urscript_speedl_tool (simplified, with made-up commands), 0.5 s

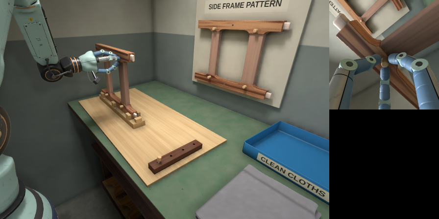R -214 164 817, 80 0 60, -55 37 75, 17, tips 0 -14 146, 15 9 146, -14 10 146. Base. Camera 467, 0 45 89, 100 1 0

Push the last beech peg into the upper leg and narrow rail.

speedl(in_tool([0.003, -0.045, -0.043, -0.02, 0.06, 0.07]), a=5)
rq_move(174)
set_thumb([0.000, -0.015, 0.000])
set_index([0.009, 0.005, 0.000])
set_middle([-0.009, 0.003, 0.000])
set_base([0.000, 0.000, 0.000])
